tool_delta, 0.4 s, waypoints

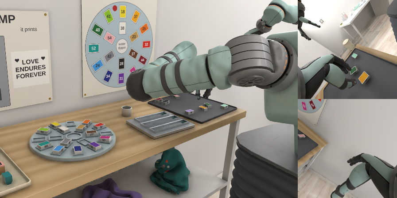R 436 190 1300, 0 100 0, -55 0 84, 81, tips 13 -10 103, 18 89 104, 3 90 105. L 229 344 1121, 3 100 2, -82 4 -58, 25, tips 13 -21 104, 18 -58 106, 3 -59 105. Base. Camera 1199, 2 31 95, 100 -5 0

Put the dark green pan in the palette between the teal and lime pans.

R500500500500500500500 L501467513501500518501t500500500i500501500m500500499 B500500500
